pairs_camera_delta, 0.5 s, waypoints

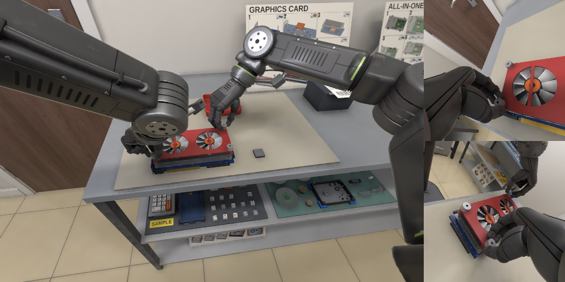R 34 -45 499, 0 71 71, -87 35 -35, 12, tips 12 28 105, 20 53 105, 5 53 105, -8 34 55, -18 33 50. L -134 28 424, 1 71 71, 80 42 -43, 10, tips 12 -27 104, 20 -50 105, 6 -49 106, -8 -34 56, -18 -33 50. Base. Camera 387, 0 -71 -71

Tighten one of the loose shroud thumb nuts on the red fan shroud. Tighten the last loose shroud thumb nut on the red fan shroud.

R: position x=+0 y=+0 z=+0 rotation rx=-0.2 ry=+34.0 rz=+33.4 grip=-12 thumb thumb_x=+1 thumb_y=+13 thumb_z=-4 index index_x=-1 index_y=-6 index_z=-1 middle middle_x=-1 middle_y=-7 middle_z=-2 ring ring_x=+0 ring_y=+0 ring_z=-3 little little_x=+2 little_y=+0 little_z=-4 | L: position x=+0 y=+0 z=+0 rotation rx=-0.3 ry=+33.7 rz=+33.8 grip=-10 thumb thumb_x=+1 thumb_y=-13 thumb_z=-4 index index_x=-2 index_y=+5 index_z=-2 middle middle_x=-1 middle_y=+7 middle_z=-3 ring ring_x=+0 ring_y=+0 ring_z=-4 little little_x=+1 little_y=-1 little_z=-3 | base forward=+0 left=+0 turn_left=+0.0
